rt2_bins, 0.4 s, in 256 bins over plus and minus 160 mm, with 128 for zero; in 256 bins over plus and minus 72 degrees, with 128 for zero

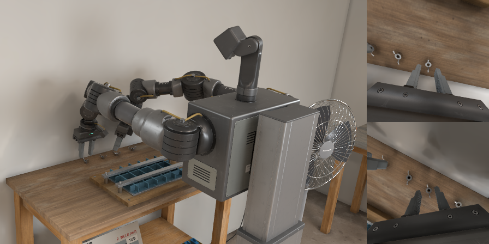R 695 15 45, 22 19 -96, 65 -76 0, 34. L 706 166 44, 15 0 -99, -2 100 0, 34. Base. Camera -739 1078 808, 66 -67 -33, -69 -72 8

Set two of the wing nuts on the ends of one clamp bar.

0 128 128 126 128 128 128 177 128 128 127 128 128 128 175 128 128 128
